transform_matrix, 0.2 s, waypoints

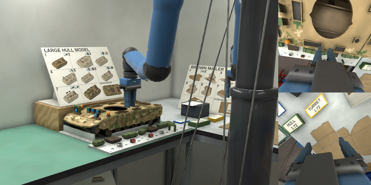R 273 -453 154, 0 0 -100, -26 -97 0, 94. L 473 67 124, 0 0 -100, 14 -99 0, 22. Base. Camera -776 1048 444, 76 -63 -16, -63 -77 3
right matrix: 0.966 -0.260 -0.004 0.273 -0.260 -0.966 0.001 -0.453 -0.004 0.000 -1.000 0.154; gripper: 0.094
left matrix: 0.989 0.145 0.005 0.473 0.145 -0.989 0.004 0.067 0.006 -0.003 -1.000 0.124; gripper: 0.022
base: 0.000 0.000 0.000

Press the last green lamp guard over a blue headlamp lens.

right matrix: 0.966 -0.260 -0.003 0.273 -0.260 -0.966 0.001 -0.453 -0.004 0.000 -1.000 0.153
left matrix: 0.989 0.145 0.002 0.441 0.145 -0.989 -0.001 0.020 0.002 0.002 -1.000 0.114
